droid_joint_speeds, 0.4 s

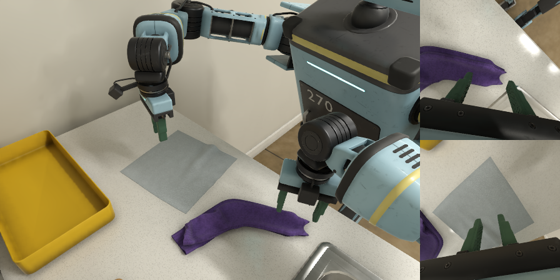R joints 124 34 -94 90 -82 92 -124, 541 -174 1025, 0 0 -100, -1 -100 0, 30. L joints 111 45 -86 134 -91 91 -49, 355 157 966, 2 -2 -100, -69 73 -3, 66. Torso joints 434. Base. Camera 694 385 1463, -36 -68 -64, -88 47 0

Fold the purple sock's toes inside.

[0.00, 0.00, 0.00, 0.00, 0.00, 0.00, 0.00, 0.73, -0.19, 0.03, -0.12, 0.00, -0.30, -0.13, -0.02, 0.40, 0.000, 0.000, 0.000, 0.000]
